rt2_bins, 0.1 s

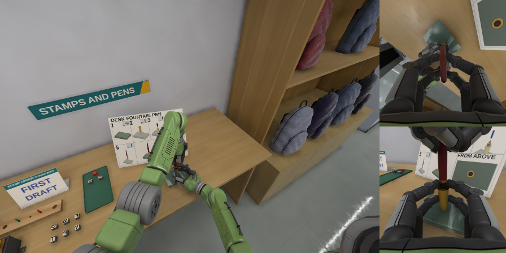R 610 -16 72, 76 64 -9, 65 -76 0, 8, tips 19 -11 146, 18 13 146, -18 16 147, -18 -14 147. L 609 -30 156, 0 0 -100, 92 -39 1, 7, tips 19 12 145, 18 -12 146, -18 -5 143, -18 5 143. Base. Camera 118 -13 806, 75 -11 -66, -15 -99 0

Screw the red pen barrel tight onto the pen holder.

0 128 128 128 128 128 128 255 128 128 128 128 128 128 128 128 128 128 128 128 127 129 128 128 128 107 255 128 128 128 128 128 128 128 128 128 128 128 128 128 128 128
